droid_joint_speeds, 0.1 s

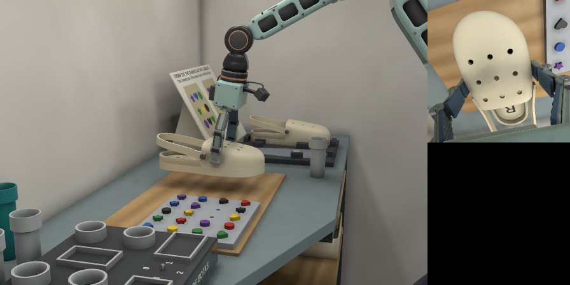R joints 5 27 11 92 -8 53 9, 587 24 97, 15 -1 -99, 1 100 -1, 112. Torso joints 234. Base. Camera 258 1241 401, 27 -94 -21, -96 -28 0

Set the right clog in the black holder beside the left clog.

[0.41, -0.17, -0.03, 0.07, 0.14, 0.05, -0.51, 0.35, 0.000, 0.000, 0.000, 0.00]
